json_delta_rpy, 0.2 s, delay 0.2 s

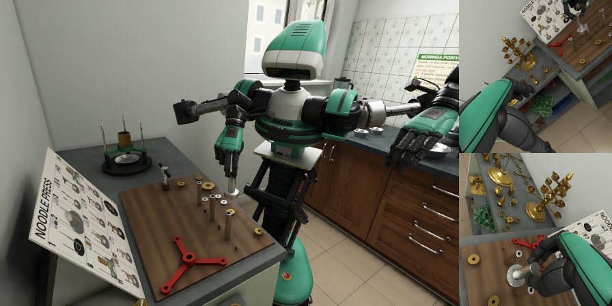R 476 6 212, 0 0 -100, 94 35 0, 14, tips 15 33 124, 24 61 125, 7 62 126, -10 41 58, -21 40 53. L 322 412 321, 1 0 -100, -87 50 -1, 96, tips 15 12 123, 21 -106 124, 4 -106 125, -13 -107 122, -28 -104 102. Base. Camera 1003 339 539, -77 -51 -39, -57 82 5

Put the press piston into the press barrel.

{"right": {"position": {"x": -3.2, "y": -46.1, "z": 11.1}, "rotation": {"roll": 0.0, "pitch": 0.0, "yaw": -0.7}, "grip": 0.00}}
